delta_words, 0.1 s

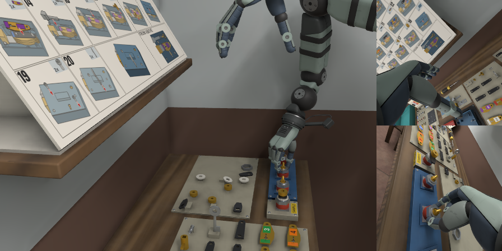R 238 478 920, 0 100 0, -79 0 -61, 14, tips 13 21 104, 13 59 105, 6 36 60, -9 34 54. L 98 87 558, 0 100 0, 100 0 -9, 81, tips 13 10 103, 18 -89 104, 3 -89 105, -11 -90 102. Base. Camera 1320, -2 34 94, 100 6 0

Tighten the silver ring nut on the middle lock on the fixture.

R down 1 near 1 cw 25 close 14t502518495i502483495m500500497r500500498 L right 0 B500500500
